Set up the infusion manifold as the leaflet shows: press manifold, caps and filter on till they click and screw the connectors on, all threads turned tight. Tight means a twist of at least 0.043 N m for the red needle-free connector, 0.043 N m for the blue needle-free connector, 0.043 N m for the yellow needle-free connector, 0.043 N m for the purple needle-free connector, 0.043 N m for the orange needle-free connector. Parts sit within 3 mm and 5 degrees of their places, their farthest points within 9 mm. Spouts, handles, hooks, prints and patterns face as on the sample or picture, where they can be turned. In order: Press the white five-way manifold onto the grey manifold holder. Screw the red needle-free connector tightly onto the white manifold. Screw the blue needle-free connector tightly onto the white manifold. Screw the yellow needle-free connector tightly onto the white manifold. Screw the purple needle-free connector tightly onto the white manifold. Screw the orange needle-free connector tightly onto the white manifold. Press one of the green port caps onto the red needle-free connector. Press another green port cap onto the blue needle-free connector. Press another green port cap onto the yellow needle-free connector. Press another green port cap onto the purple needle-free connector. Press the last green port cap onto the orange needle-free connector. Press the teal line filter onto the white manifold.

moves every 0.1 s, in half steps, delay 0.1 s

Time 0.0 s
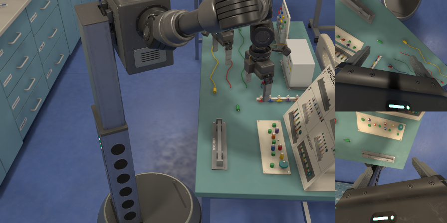C538 R564701532500600500533500406110e537604484 L545722624500600500467500594110e531612670

hold
B500500498
B500500491
B500500482
B500500472
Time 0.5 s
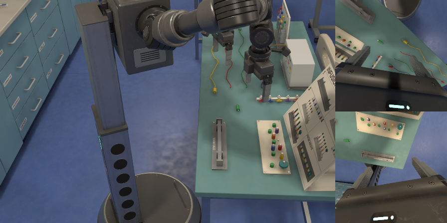C538 R562701529500600500531500405110e534604482 L546722622500600500469500595110e533612668

R499500496 B500500463
B500500454
R497500497 B500500447
L499500499 B500500441
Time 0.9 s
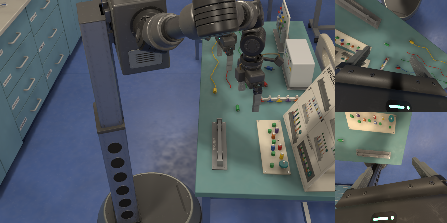C538 R554701518500600500521500402110e523604475 L547722611500600500479500598110e538612661

L499500499 B500500433
B500500428
B500500424
R499500499 B500500419
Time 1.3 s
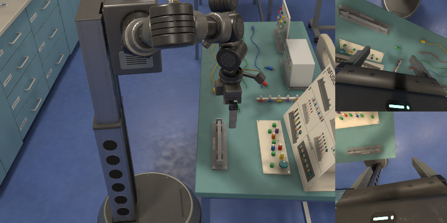C538 R532701497500600500498500400110e490604461 L546722589500600500502500600110e549612638

B500500417
R497498500 B500500416
B500500414
L499498501 B500500414
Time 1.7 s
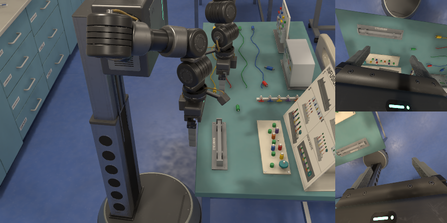C538 R503701480500600500474500403110e453604455 L539722566500600500526500597110e554612613

R499500501 B500500416
B500500418
B500500423
B500500426
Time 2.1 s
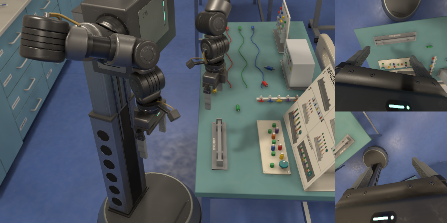C538 R476701472500600500455500411110e426604457 L529722549500600500545500589110e554612594

B500500431
B500500438
L501500501 B500500446
B500500453
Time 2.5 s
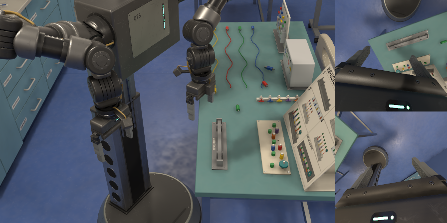C538 R447701469500600500437500423110e392604467 L515722533500600500563500578110e548612569

R504500502 B500500461
B500500469
L503500503 B500500479
R503498500 B500500489
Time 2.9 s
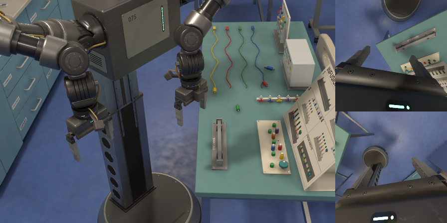C538 R434701470500600500430500429110e379604473 L509722528500600500570500571110e544612560

R504498502
hold
hold
hold
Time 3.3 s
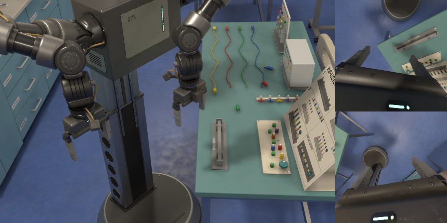C538 R434701470500600500429500429110e379604474 L508722527500600500571500571110e544612560

hold
L518506516500496500460
L539514535500490500460
L565524557500470500460
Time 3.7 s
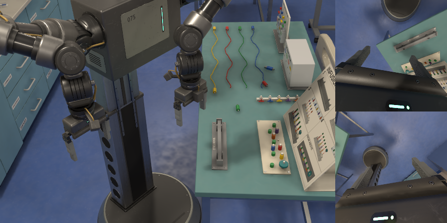C538 R434701470500600500429500429110e379604474 L510723529500600500570500572106e545612560

L582530569500448500460
L587532575500430500460
L582528572500420500500e581520550
L577528570500416500500e575520553
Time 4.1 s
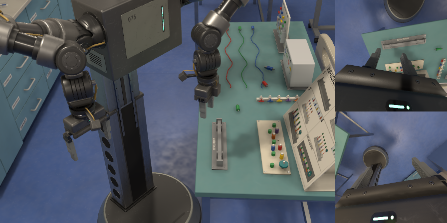C538 R434701470500600500429500429110e379604474 L527729543500600500533500594044e564617570

L576526566500414500500
L576526566500416500500e584540569
L579526569500414500500e586550579
L580526570501414499500e588560590
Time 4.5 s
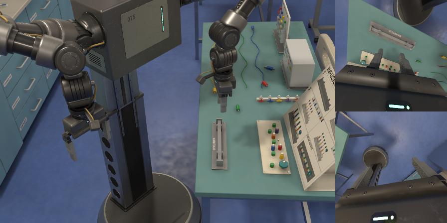C538 R434701470500600500429500429110e379604474 L540733554500600500484500599044e575621579

L580526570501414499500e578552594
L577524567500416500500e571556604
L575524567500416500500e561546605
L575524567500416500500e551542609
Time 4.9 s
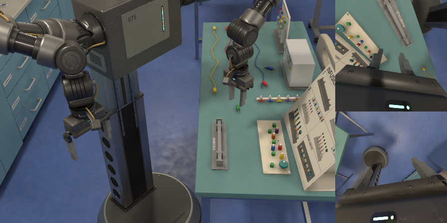C538 R434701470500600500429500429110e379604474 L557739569500600500427500569044e595634603

L577522567501416499500e544544613
L577524567501418499500e534544611
L579522569500416500500e524534612
L579522569499416499500e515532609
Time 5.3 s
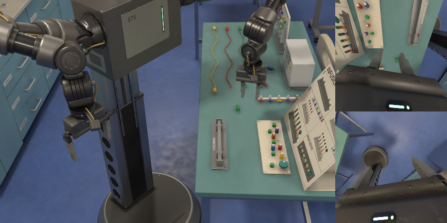C538 R434701470500600500429500429110e379604474 L571743581500600500403500526044e601640619

L579522569499414499500e510536612
L577522567501416499500e504534606
L577524567500416500500e497526599
L576524566500418500500e492520582
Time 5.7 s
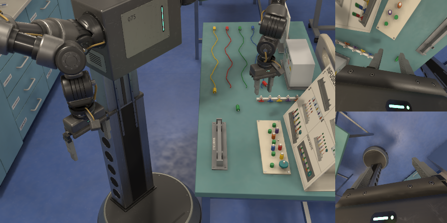C538 R434701470500600500429500429110e379604474 L586747594500600500405500468044e603647641

L576526566500416500500e490516573
L577530567501416499500
L576532566501416499500
L575536564500416497500
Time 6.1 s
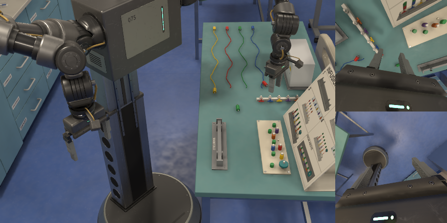C538 R434701470500600500429500429110e379604474 L601753607500600500437500423044e602651656

L573544563499418499500
L569558561499428499500
L562568554500442500500
L544566538501464499500
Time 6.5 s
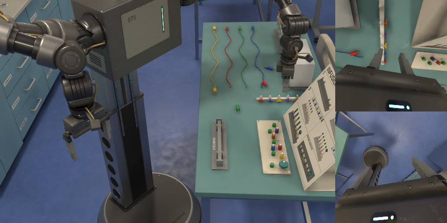C538 R434701471500600500429500429110e379604474 L615762619500600500484500401044e599656665

L524552519501484499500e500518489
L508530506
hold
hold
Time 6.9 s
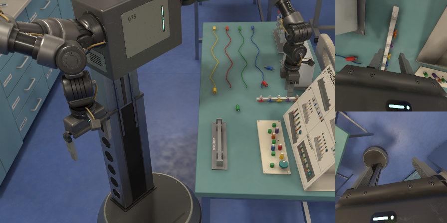C538 R434701470500600500429500429110e379603474 L620771623500600501496501400044e600660663

hold
hold
L507522507497500500494
L511544512
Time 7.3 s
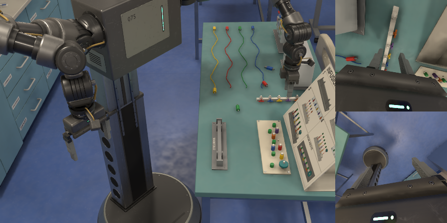C538 R434701470500600500429500429110e379603474 L620772623500600500496500400039e600661663

L510558513e497542491
L504552504
L501534501
L500516500500500500462
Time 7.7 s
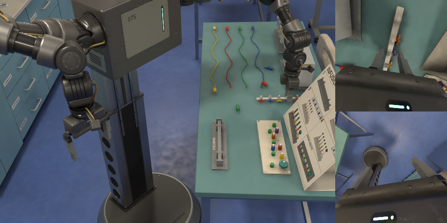C538 R434701470500600500429500429110e379604474 L621782624500600500496500400038e599668661

hold
hold
hold
L500496500
L500476500
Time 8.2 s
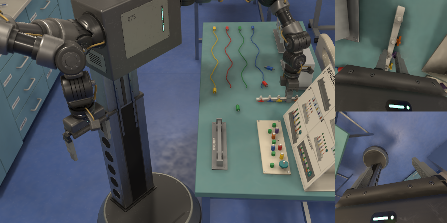C538 R434701470500600500429500429110e379603474 L621783624500600500496500400023e599668661

L499452501
L490434501
L474430502500504500500
L441444501500514500500
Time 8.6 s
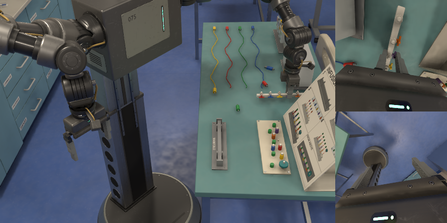C538 R434701470500600500429500429110e379603474 L620774624500600499496499400023e598662667

L408466502500524500500
L385484498501538501500
L381494491501546501500
L382500477501550501500
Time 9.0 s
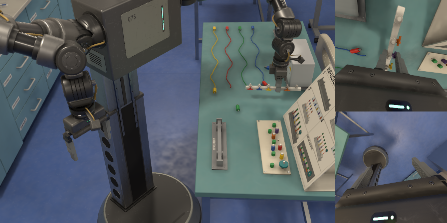C538 R434701471500600500429500429110e379603474 L603767624501600500477500403023e597660673

L388502460500552500500e515508458
L393500442499552501500
L401500428499552501500
L412500418501552501500
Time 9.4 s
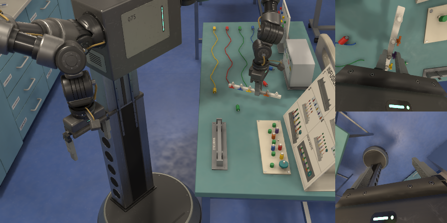C538 R434701471500600500429500429110e379604474 L581767616501600499445500416023e600663661

L418500410501552501500
L425498406501552501500e510516350
L429498402500552500500e500514349
L433498398500550500500e489510348
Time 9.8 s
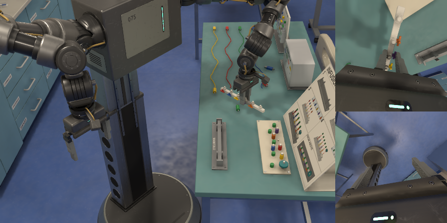C538 R434701470500600500429500429110e379604474 L567767601500600500422500437023e602667641

L436500398500550500500e477512356
L436500395500552500500e468506359
L439500398500552500500
L436498395499552501500
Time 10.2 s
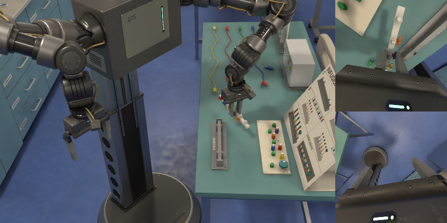C538 R434701470500600500429500429110e379604474 L554767582500600500405500467023e598669612

L439498398499548501500
L439502401500542500500
L445506407500532500500
L457514428500520500500
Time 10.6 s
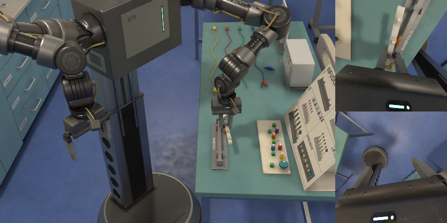C538 R434701470500600500429500429110e379603474 L541768559500600500400500503023e585670585

L473520454
L486516480
hold
hold
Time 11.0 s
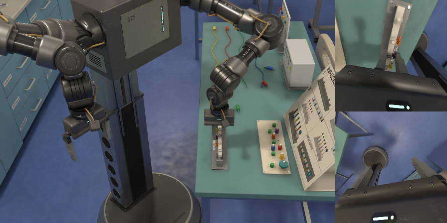C538 R434701470500600500429500429110e379604474 L535771551500600500400500509023e581673580

L501500501
hold
L500502500
L499506501
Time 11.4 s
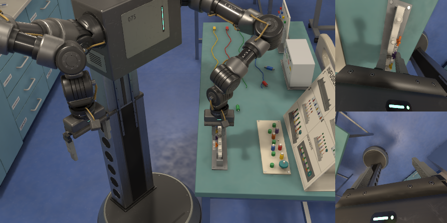C538 R434701470500600500429500429110e379604474 L536771551500600500400500508023e581673580

L500510503
L500510503
L501508501
L500508500
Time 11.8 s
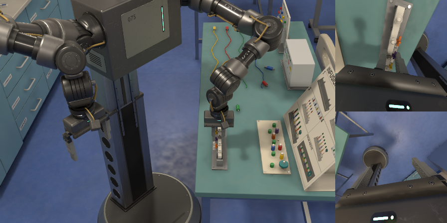C538 R434701470500600500429500429110e379604474 L535773551500600500400500508023e580674580

L500508500
hold
hold
hold
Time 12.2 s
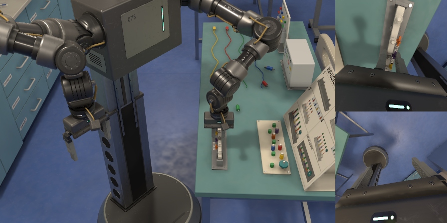C538 R434701470500600500429500429110e379604474 L536774551500600501400500508023e580675580

L500496500
L500490497
hold
hold
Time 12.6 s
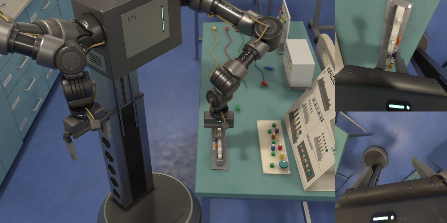C538 R434701470500600500429500429110e379604474 L535773551500600500400500508023e580674580

hold
L500502500
L500506500
L500508503
L501506501
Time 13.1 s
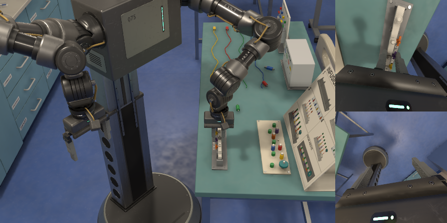C538 R434701470500600500429500429110e379604474 L535773551500600500400500508023e580674580

hold
L500500500
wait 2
L500504500
L500508500
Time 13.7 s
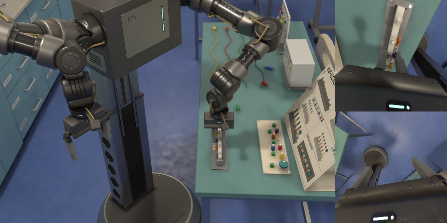C538 R434701470500600500429500429110e379604474 L536774551500600500400500508023e580675580

L500514500e497504497
L500514500
L500518500500500500500
L499522501
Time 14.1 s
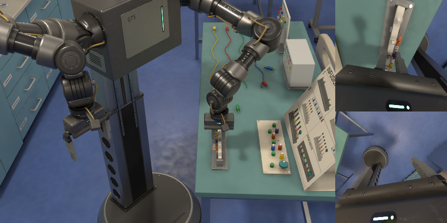C538 R434701471500600500429500429110e379604474 L535775551500600500400500508023e580675580

hold
hold
hold
L501510501
L501500501
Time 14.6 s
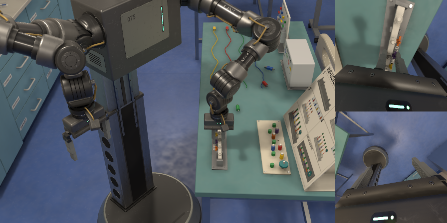C538 R434701471500600500429500429110e379604474 L535775551500600500400500508023e580675580

L501498501
hold
hold
hold
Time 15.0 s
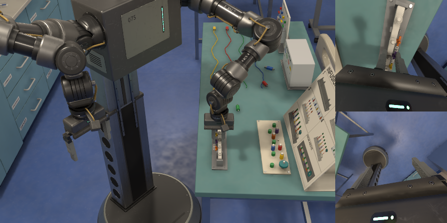C538 R434701470500600500429500429110e379604474 L535775551500600500400500508023e580675580

hold
L500498500500500500515
hold
hold
hold
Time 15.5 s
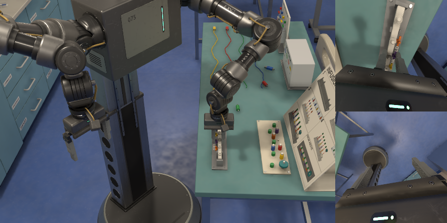C538 R434701470500600500429500429110e379604474 L536775551500600500400500508038e580675580

hold
hold
L500488500
L499466501
L508442500500492500500
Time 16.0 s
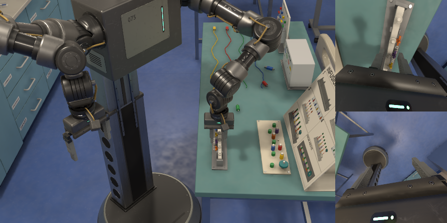C538 R434701470500600500429500429110e379604474 L535772551500600500400500508038e580673580

L527428499500478500500
L555434494500458500487
L587456492500436500500
L611478489500420500500
